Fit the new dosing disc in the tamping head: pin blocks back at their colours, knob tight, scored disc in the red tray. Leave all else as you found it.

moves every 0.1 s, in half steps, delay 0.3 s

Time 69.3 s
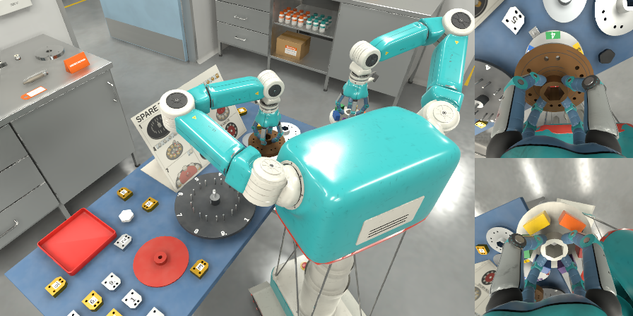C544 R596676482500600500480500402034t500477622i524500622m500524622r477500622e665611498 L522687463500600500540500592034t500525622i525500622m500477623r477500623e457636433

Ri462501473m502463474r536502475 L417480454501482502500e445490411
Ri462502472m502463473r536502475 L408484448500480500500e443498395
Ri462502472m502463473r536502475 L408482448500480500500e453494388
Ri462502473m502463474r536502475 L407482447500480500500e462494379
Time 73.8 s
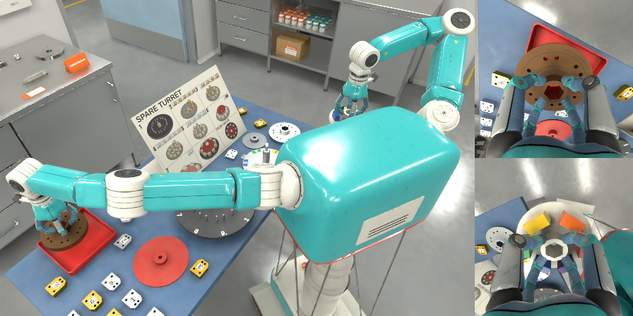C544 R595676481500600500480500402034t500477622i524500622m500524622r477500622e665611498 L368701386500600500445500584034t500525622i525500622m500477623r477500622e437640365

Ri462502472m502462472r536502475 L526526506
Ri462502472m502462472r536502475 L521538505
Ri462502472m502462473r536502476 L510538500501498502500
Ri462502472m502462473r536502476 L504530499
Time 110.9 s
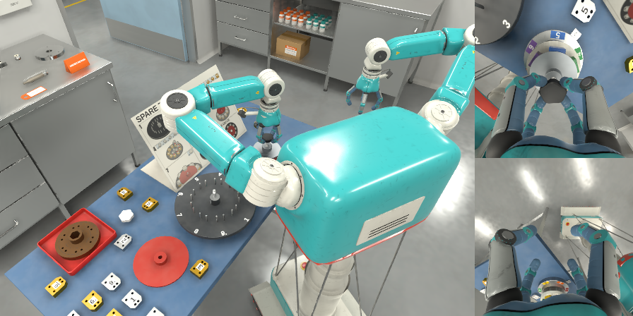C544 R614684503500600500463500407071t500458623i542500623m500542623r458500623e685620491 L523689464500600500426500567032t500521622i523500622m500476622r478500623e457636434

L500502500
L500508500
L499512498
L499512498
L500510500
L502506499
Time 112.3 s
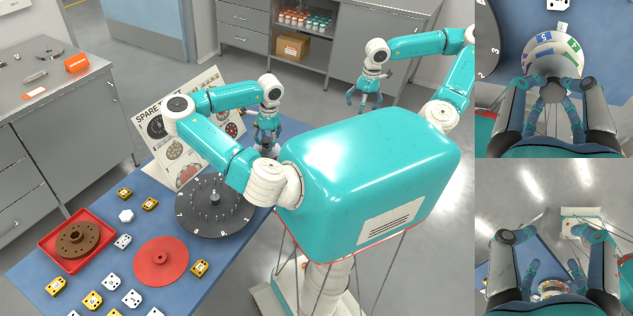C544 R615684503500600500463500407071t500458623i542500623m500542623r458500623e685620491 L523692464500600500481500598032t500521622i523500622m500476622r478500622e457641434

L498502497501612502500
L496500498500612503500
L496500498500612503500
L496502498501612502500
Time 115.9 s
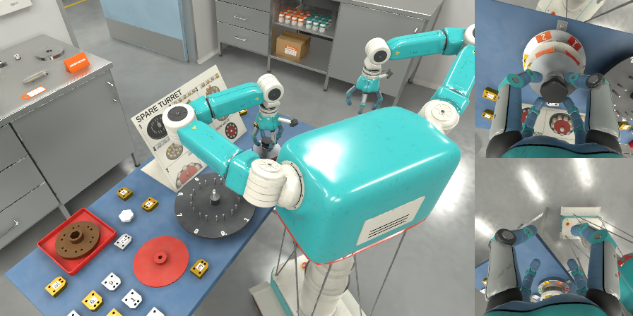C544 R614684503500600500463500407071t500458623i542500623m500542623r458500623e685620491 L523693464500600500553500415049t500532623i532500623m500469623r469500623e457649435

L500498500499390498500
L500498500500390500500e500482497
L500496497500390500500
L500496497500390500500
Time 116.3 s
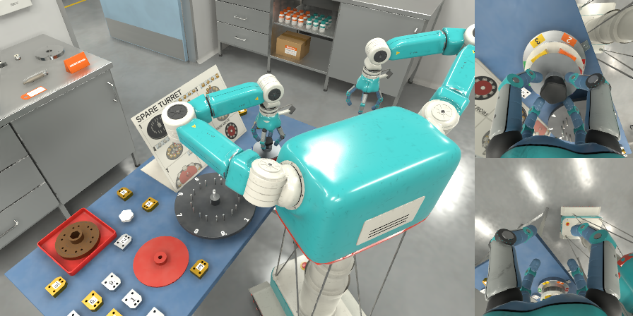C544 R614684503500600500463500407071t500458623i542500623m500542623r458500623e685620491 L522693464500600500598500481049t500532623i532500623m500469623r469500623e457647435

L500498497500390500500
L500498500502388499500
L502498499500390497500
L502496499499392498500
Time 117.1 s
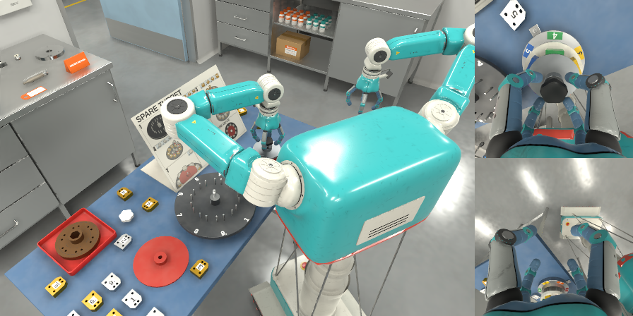C544 R614684503500600500463500407071t500458623i542500623m500542623r458500623e685620491 L522692464500600500511500599049t500532623i532500623m500469623r469500623e457642434

L499496498500390500500
L500496497500392500500
L500496497500390500500
L502498499500390500500
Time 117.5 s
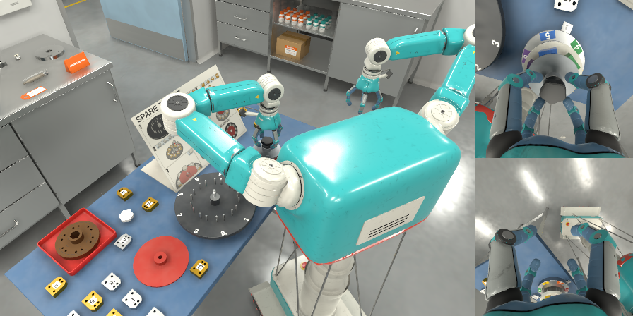C544 R614684503500600500463500407071t500458623i542500623m500542623r458500623e685620491 L522693464500600500435500576049t500532623i532500623m500469623r469500623e457638434

L502498499499398498500
L500498500499436498500
L499498498500478500500
hold
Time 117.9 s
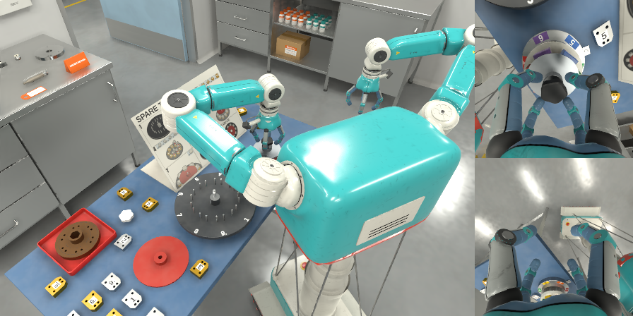C544 R614684503500600500463500407071t500458623i542500623m500542623r458500623e685620491 L523693464500600500400500505049t500532623i532500623m500469623r469500623e457636434

hold
L502496499500500500500t500496500i497500500m500504500r504500500
L502496499500498500500t500495500i496500500r505500500
Lm500504500
Lt500495500i496500500m500504500r505500500
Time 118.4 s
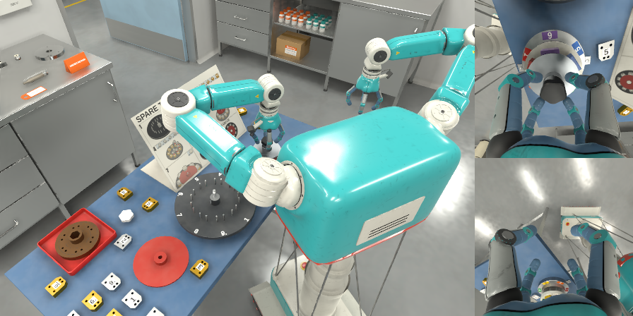C544 R614684503500600500463500407071t500458623i542500623m500542623r458500623e685620491 L522693464500600500400500495049t500532623i532500623m500469623r469500623e457636433

Lt500495500i496500500m500504500r505500500
L500498497500506500500t500495500i496500500m500504500r505500500
L500498497500544500500t500501500i496500500m500505500r501500500
L502498499501586502500t500499500i500500501m500501500r501500500e498506501
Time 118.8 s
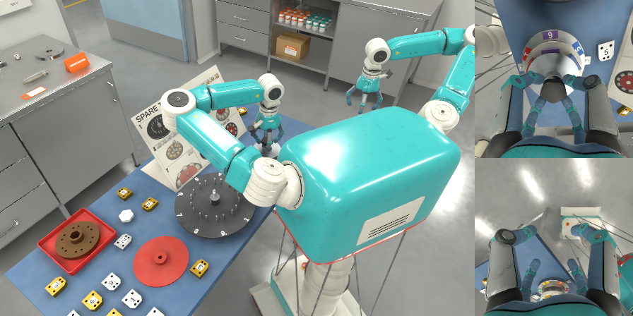C544 R614684503500600500463500407071t500458623i542500623m500542623r458500623e685620491 L522692464500600500400500494038t500525623i527500623m500474623r475500623e457636433

L502498499501606502500t500488495i485500494m500516493r518500492
L499498498500610500500t500477488i471500484m500529483r531500482
L499498498500608500500t500477488i471500483m500529483r531500482
L500498497501608502500t500479489i472500484
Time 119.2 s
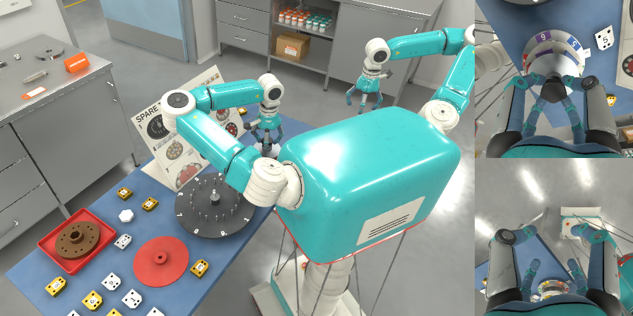C544 R614684503500600500463500407071t500458623i542500623m500542623r458500623e685620491 L523692464500600500407500536036t500525624i526500623m500475624r475500624e457637434

L500496497501608502500t500477488i469500482m500532481r533500480
L499496498500608500500t500478488i471500483m500530482r531500481
L499496498500608500500
L499496498501608502500t500475486i468500480m500533479r534500478
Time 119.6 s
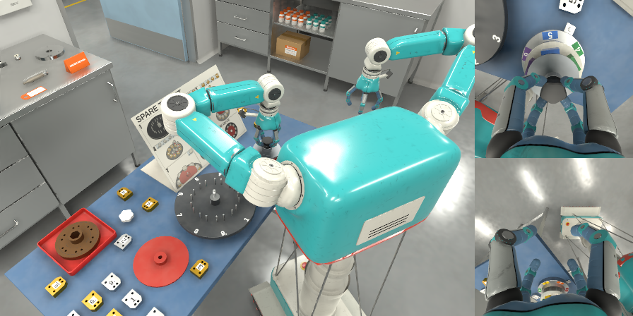C544 R614684503500600500463500407071t500458623i542500623m500542623r458500623e685620491 L523693464500600500463500593032t500523623i523500622m500477622r478500623e457640434

L499496498501608502500t500473484i465500476m500536476r537500474e501506502
L499496498501610502500t500472482i464500474m500537474r538500472
L499496498501610502500
L500496500501608502500
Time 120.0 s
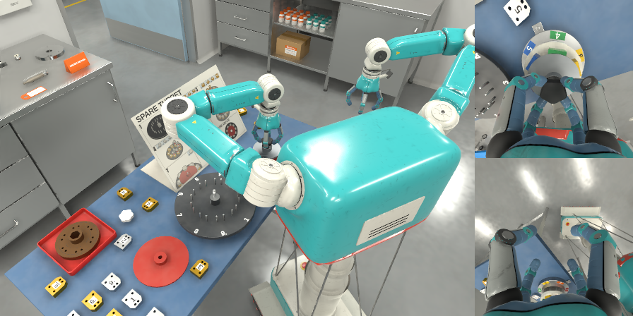C544 R615684503500600500463500407071t500458623i542500623m500542623r458500623e685620491 L523693464500600500532500595032t500522623i523500622m500477622r478500623e457643435

L500496500501610502500
L500496500500610500500t500474485i466500478m500535477r535500476
L498496501500608500500t500474484i465500476m500536476r536500475
L500496500501608502500t500472483i464500475m500537474r538500473
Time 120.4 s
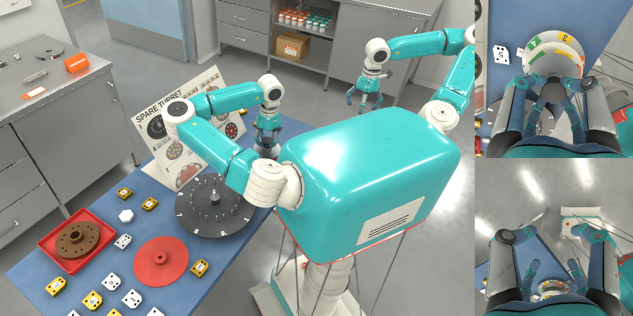C544 R614684503500600500463500407071t500458623i542500623m500542623r458500623e685620491 L523693464500600500595500532032t500522622i523500622m500477622r478500622e457646435

L500496500503608500500e500506500
L500496500502610499500
L500496500501608502500
L500496500501610502500
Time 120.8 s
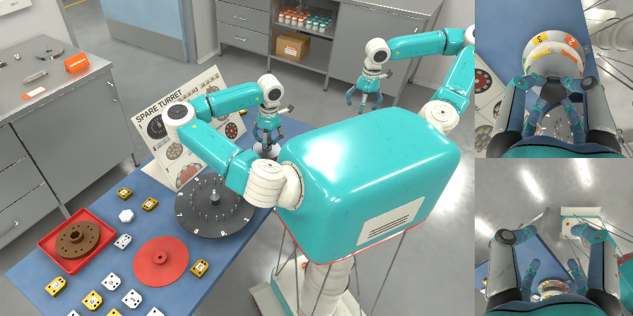C544 R615684503500600500463500407071t500458623i542500623m500542623r458500623e685620491 L523693464499600500588500453032t500522622i523500622m500477622r478500622e457648435

L500496500501610502500
L500496500500608500500
L500496500500608500500
L500496500501610502500t500477487i469500481m500531481r532500480
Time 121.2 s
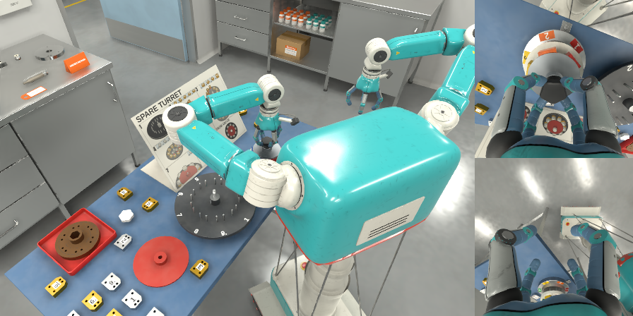C544 R614684503500600500463500407071t500458623i542500623m500542623r458500623e685620491 L522693464500600500526500403032t500522622i523500622m500477622r478500622e457650436

L502496499501608502500t500479489i471500483m500530483r530500482
L502496499500602500500t500476487i468500480m500533480r533500479
L502496499500564500500t500477488i469500481m500532481r532500480
Lt500480490i473500485m500528485r529500484
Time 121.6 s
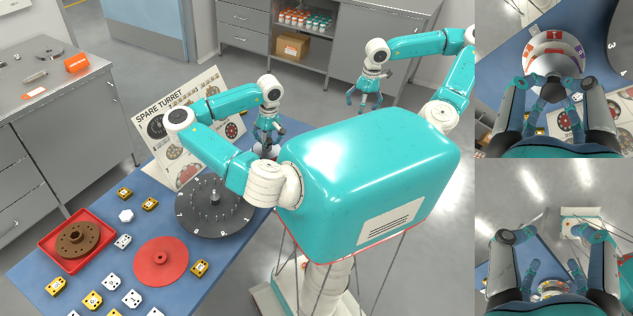C544 R614684503500600500463500407071t500458623i542500623m500542623r458500623e685620491 L522693464500600500457500410032t500522622i523500622m500477622r478500622e457652436

hold
hold
hold
L502496499502502499500t500484493i479500490m500522490r523500489
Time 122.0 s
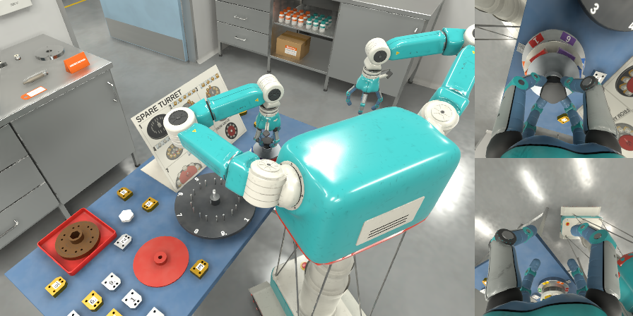C544 R614684503500600500463500407071t500458623i542500623m500542623r458500623e685620491 L522693464500600500419499441032t500522622i523500622m500477622r478500623e458653436

L502496499502504499500t500494498i492500497m500508497r508500497
Lt500501500i501500500m500499500r499500500
L502496499500494500500t500502500i502500500m500498500r498500500e499490498
L502498499500456500500t500503500i503500500m500497500r497500500
L502498499499414498500t500503500i503500500m500496500r497500500
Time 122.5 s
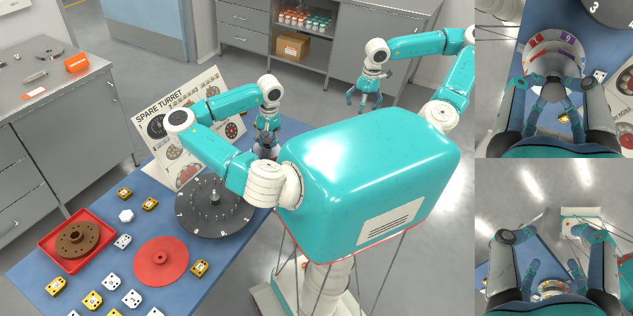C544 R614684503500600500463500407071t500458623i542500623m500542623r458500623e685620491 L522693464500600500418500442035t500524623i525500623m500476623r476500623e457653436

L500498497499396498500t500506500i505500500m500495500r494500500
L500498497500392500500
L500498497500390500500m500497500
L500496497499390498500t500501500
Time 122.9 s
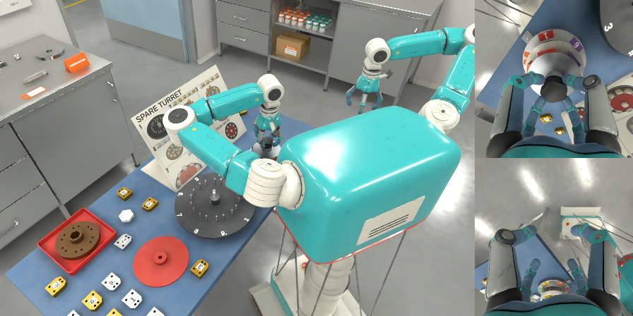C544 R614684503500600500463500407071t500458623i542500623m500542623r458500623e685620491 L523693464500600500458500409043t500528623i528500623m500472623r472500623e457651436

L500496500499392498500
L500498500502392499500
L502498499502392499500e498484497
L500498497499390498500
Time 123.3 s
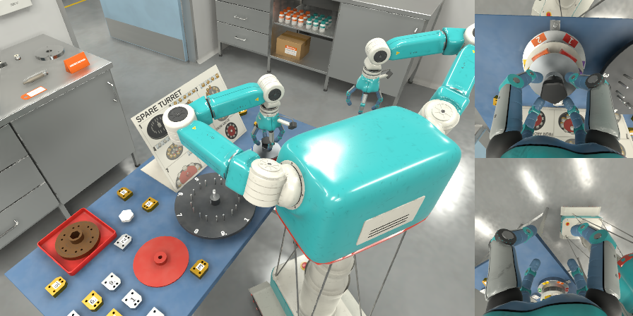C544 R614684503500600500463500407071t500458623i542500623m500542623r458500623e685620491 L523693464500600499538500408049t500532623i531500623m500469623r469500623e457649436

L500498497499392498500
L500498500500392500500
L500496500500392500500
L500496497500390500500
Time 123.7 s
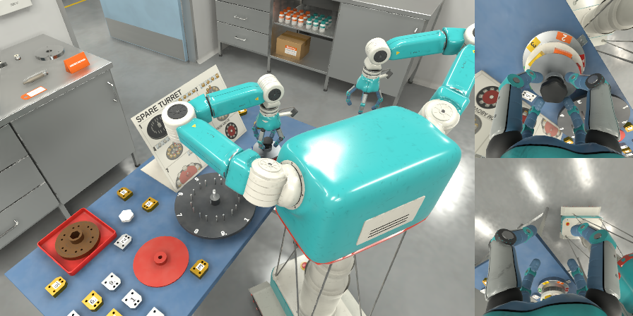C544 R614684503500600500463500407071t500458623i542500623m500542623r458500623e685620491 L523693464500600500593500465049t500532623i531500623m500469623r469500623e457647435

L500498497500390500500
L502498499500392497500
L502498499500392497500e499482496
L500496497500390500500
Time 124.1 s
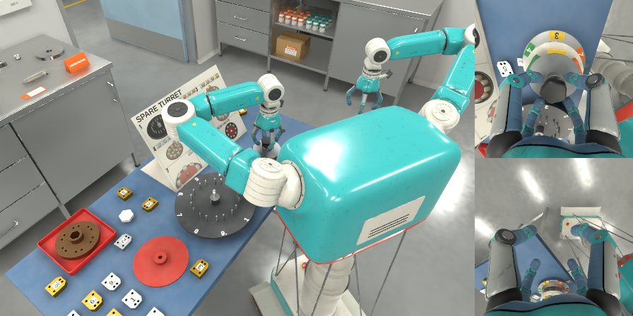C544 R614684503500600500463500407071t500458623i542500623m500542623r458500623e685620491 L523693464499600500590501544049t500532623i531500623m500469623r469500623e457645435

L500496497500392500500
L502498499500392500500
L500498500499392498500
L500498500499392498500
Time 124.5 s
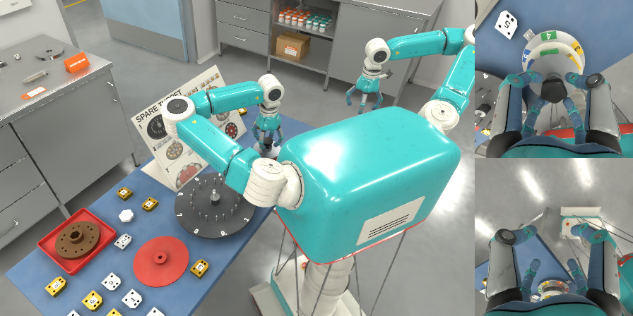C544 R615684503500600500463500407071t500458623i542500623m500542623r458500623e685620491 L523693464500600500529500596049t500532623i531500623m500469623r469500623e457641434

L500498497500392500500
L500496497500390500500
L502496499500390500500
L500498500500392500500
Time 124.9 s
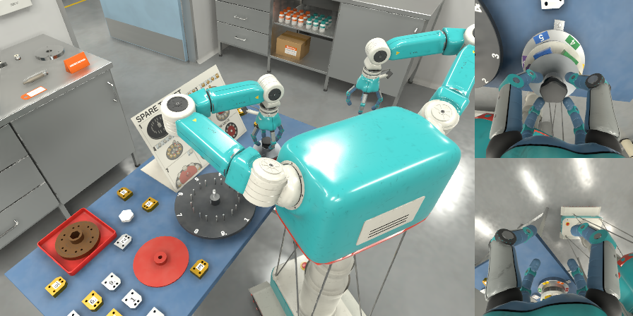C544 R614684503500600500463500407071t500458623i542500623m500542623r458500623e685620491 L523693464500600500460500592049t500532623i531500623m500469623r469500623e457640434

L502498499500392500500
L500498497500398497500e501482494
L500498497502438499500
L499496498500478500500
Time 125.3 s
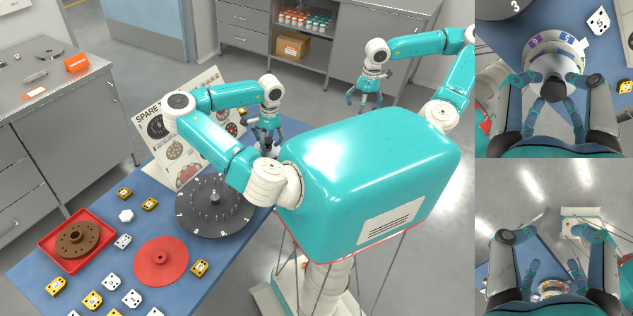C544 R614684503500600500463500407071t500458623i542500623m500542623r458500623e685620491 L523693464499600500403499524049t500532623i531500623m500469623r469500623e457637434

hold
hold
L502498499500498500500t500496500i497500500m500504500r504500500
L502498499500496500500t500495500i496500500m500505500r505500500
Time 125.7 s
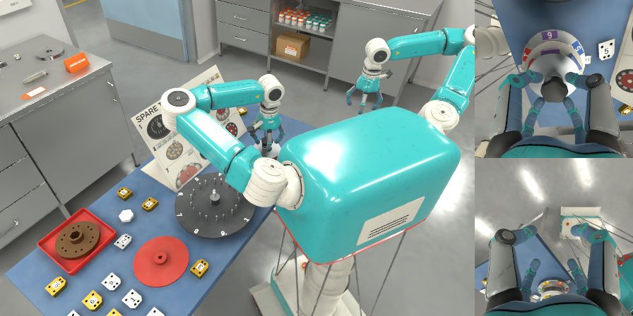C544 R614684503500600500463500407071t500458623i542500623m500542623r458500623e685620491 L523693464500600500400500496049t500532623i531500623m500469623r469500623e457635433

Lt500495500r505500500
Lt500495500i496500500m500505500r505500500
Lt500495500i496500500m500505500r505500500
L500498497500508500500t500495500i496500500m500505500r505500500
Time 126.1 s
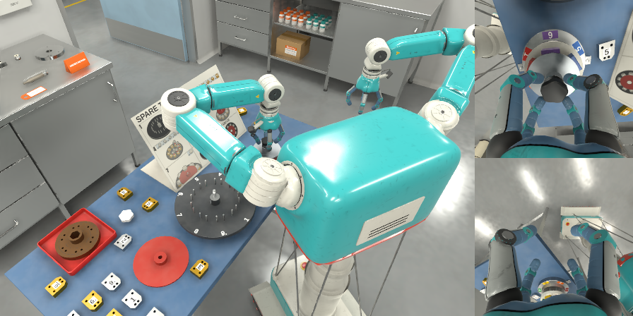C544 R614684503500600500463500407071t500458623i542500623m500542623r458500623e685620491 L523693464500600500400500494041t500527623i528500623m500473623r473500623e457635433

L502498499500546500500t500500499i496500501m500501500r501500500
L502498499501586502500t500494498i494500498m500508497r509500497
L500498497501604502500t500482491i478500489m500524488r525500487
L500498497500608500500t500473485i466500478m500535477r536500476
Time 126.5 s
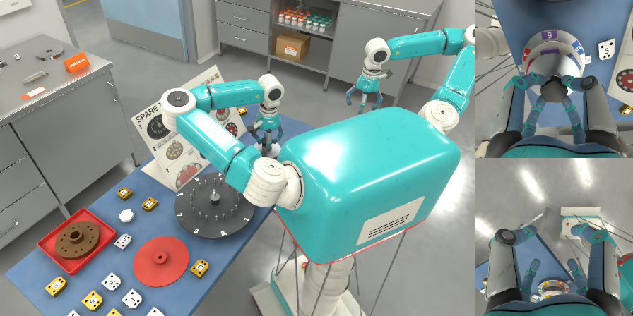C544 R614684503500600500463500407071t500458623i542500623m500542623r458500623e685620491 L523693464500600500400500509036t500525624i525500623m500475624r475500624e457636433

L502498499500608500500t500478489i472500484m500530483r531500482
L502496499501608502500r530500483
L502496499501610502500m500529484
L502496499501608502500
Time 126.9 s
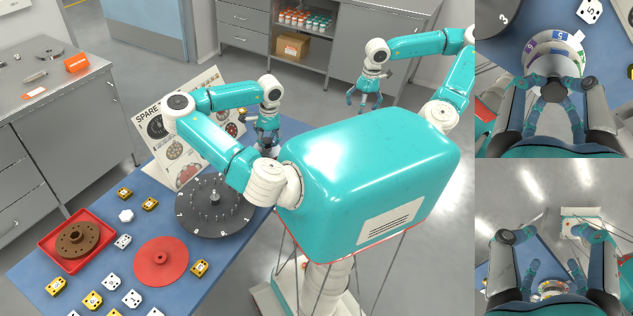C544 R614684503500600500463500407071t500458623i542500623m500542623r458500623e685620491 L523693464500600500436500577032t500523623i523500622m500477622r477500623e457639434

L502496499501610502500
L502496499500610500500
L502496499500610500500
L502496499501608502500t500477488i471500483m500531482r531500481
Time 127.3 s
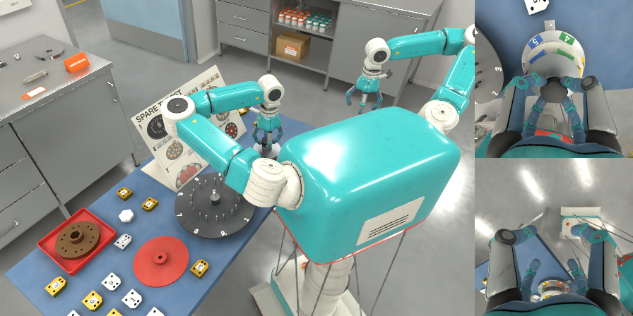C544 R614684503500600500463500407071t500458623i542500623m500542623r458500623e685620491 L523693464500600500513500599033t500523623i523500622m500477622r477500623e457642435

L502496499501608502500t500479489i473500485m500529484r529500483
L502496499500608500500e500502500
L502496499500608500500t500476487i469500481m500532480r533500480
L502496499501608502500t500474485i466500478m500535477r536500476
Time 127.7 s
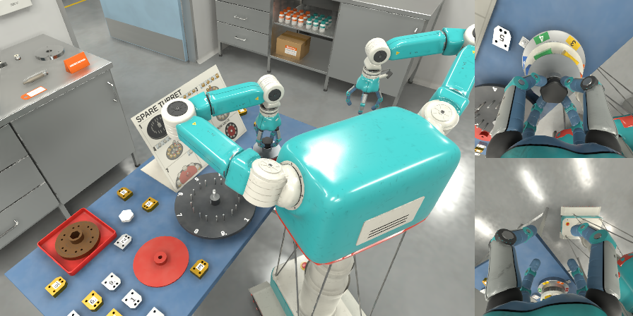C544 R614684503500600500463500407071t500458623i542500623m500542623r458500623e685620491 L523693464500600500581500558032t500523623i523500622m500477622r477500623e457645435

L502496499501610502500t500479490i473500485m500529484r529500484
L502496499501610502500t500476487i470500481m500532480r533500480
L502496499500610500500t500478488i471500483m500531482r531500481
L502496499500608500500t500475486i468500480m500534479r534500478
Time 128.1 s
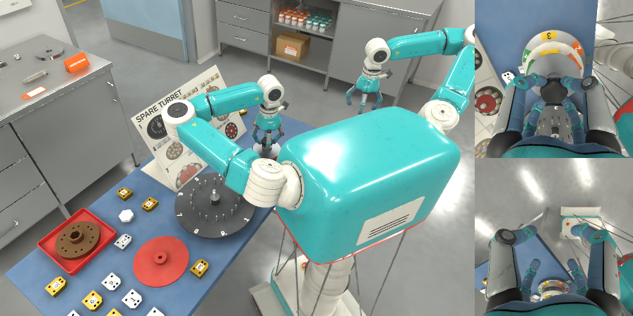C544 R614684503500600500463500407071t500458623i542500623m500542623r458500623e685620491 L523693464499600500598500481032t500523623i523500622m500477622r477500623e457646435

L502496499500608500500t500479490i473500485m500529484r529500484
L502496499503610500500
L502496499503608500500t500476487i469500481m500532480r533500480
L502496499501610502500t500474485i466500478m500535477r536500476
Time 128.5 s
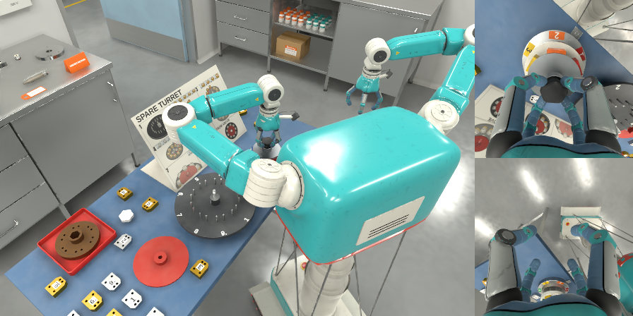C544 R614684503500600500463500407071t500458623i542500623m500542623r458500623e685620491 L523693464500600499553500415032t500523623i523500622m500477622r477500623e457649436

L502496499500610500500t500475486i467500479m500534478r535500478
L502496499500608500500t500479490i473500485m500529484r529500484
L502496499501608502500t500476487i470500481m500532480r533500480
L502496499501602502500t500477488i471500482m500531481r531500481
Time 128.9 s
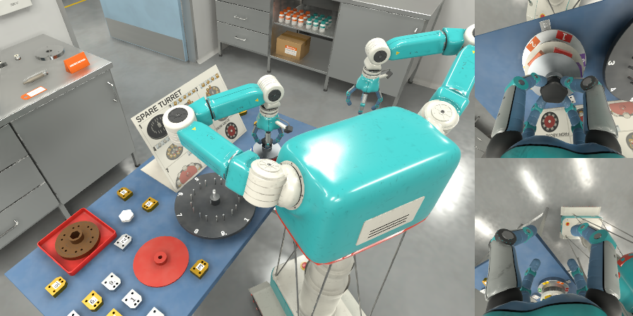C544 R614684503500600500463500407071t500458623i542500623m500542623r458500623e685620491 L523693464500600500485500401032t500523623i523500622m500477622r477500623e457651436

L502496499500566500500t500479489i473500484m500529483r529500483
Lm499529484
hold
hold
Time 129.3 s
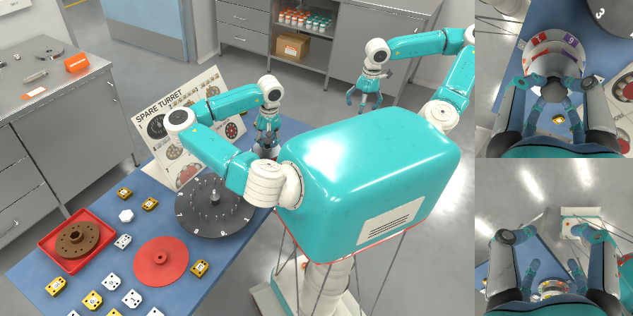C544 R614684503500600500463500407071t500458623i542500623m500542623r458500623e685620491 L523693464500600500420500441032t500523623i523500622m500477622r477500623e457653436

L502496499500502500500t500489495i485500493m500516493r516500493
L502496499500504500500t500501500i499500500m500501500r501500500
Lt500501500i501500500m500499500r499500500
L500496497500492500500t500502500i502500500m500497500r498500500
L500498497500454500500t500503500i503500500m500497500r497500500
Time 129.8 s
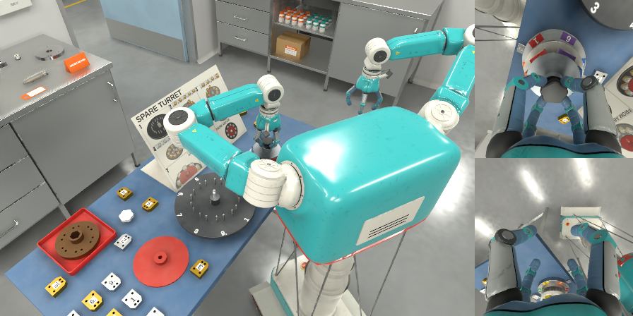C544 R614684503500600500463500407071t500458623i542500623m500542623r458500623e685620491 L523693464500600500418500442033t500524623i524500622m500477623r477500623e458653436

L500498497502414499500t500505500i506500500m500494500r494500500
L502498499502396499500i505500500e499488498
L500498500499392498500t500503500
L499498498499392498500
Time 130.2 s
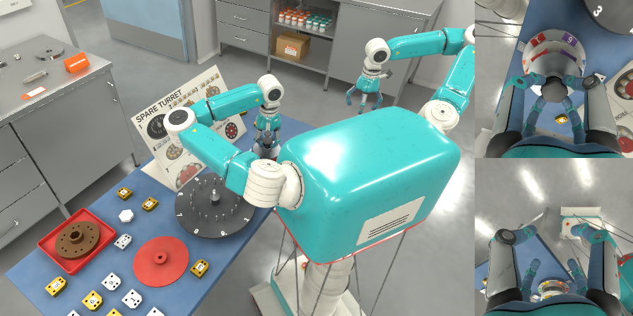C544 R614684503500600500463500407071t500458623i542500623m500542623r458500623e685620491 L523693464500600500434500425040t500527623i526500623m500474623r473500623e457652436

L499496498500392500500t500501500
L500496497500392500500
L502498499499392498500
L502498499499392498500
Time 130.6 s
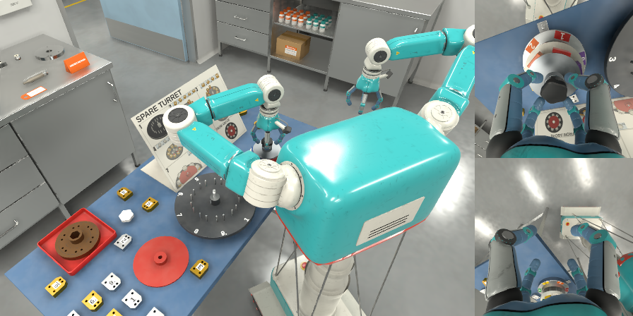C544 R614684503500600500463500407071t500458623i542500623m500542623r458500623e685620491 L523693464500600500508500400048t500531623i531500623m500469623r469500623e457650436

L499498498500392500500
L500498497500392500500e498484497
L502498499502390499500
L502496499502392499500
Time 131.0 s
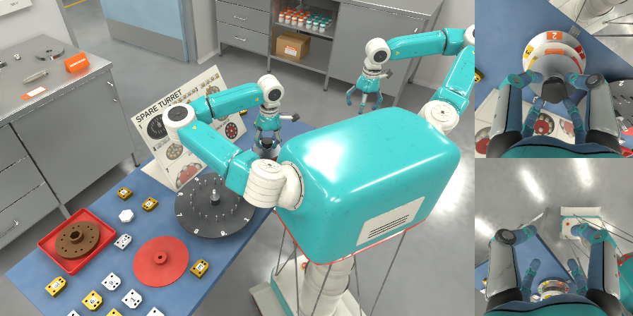C544 R614684503500600500463500407071t500458623i542500623m500542623r458500623e685620491 L523693464500600500571500430049t500531623i531500623m500469623r469500623e457649436

L500498497499392498500
L499498498499390498500
L500498500500390500500
L502496499500392500500
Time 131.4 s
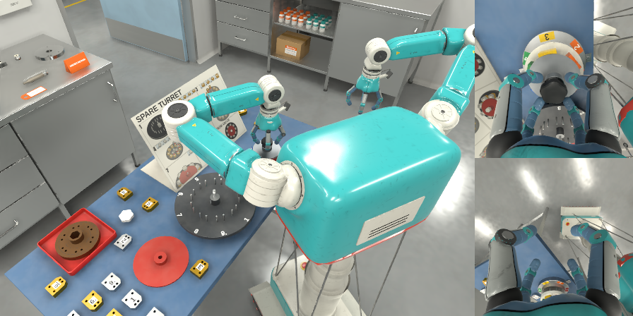C544 R614684503500600500463500407071t500458623i542500623m500542623r458500623e685620491 L523693464500600500599500514049t500531623i531500623m500469623r469500623e457646435

L502496499500392500500
L500498497500390500500e498486497
L500498497502392499500
L502496499502392499500
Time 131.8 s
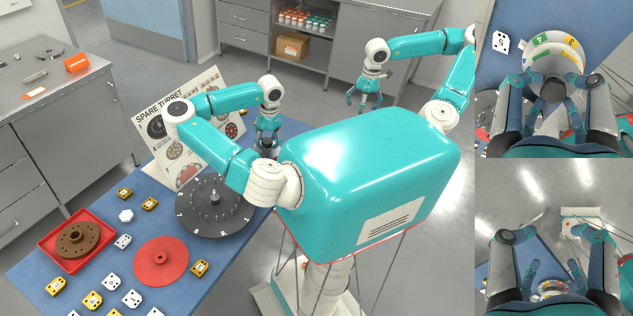C544 R614684503500600500463500407071t500458623i542500623m500542623r458500623e685620491 L523693464500600500565500576049t500531623i531500623m500469623r469500623e457644435

L500498500499392498500
L500498500499390498500
L500498497500392500500e500482497
L500496497500392500500
